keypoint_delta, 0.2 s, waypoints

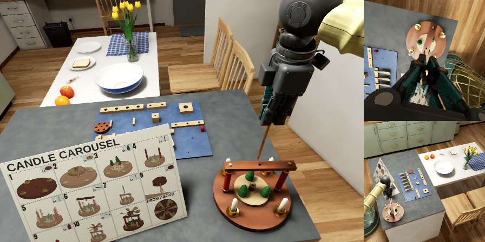R 192 352 382, -1 100 1, 0 1 -100, 6. Base. Camera 698, -2 69 73, 100 4 0

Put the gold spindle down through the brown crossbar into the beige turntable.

R505506495501501494501501503 B500500500
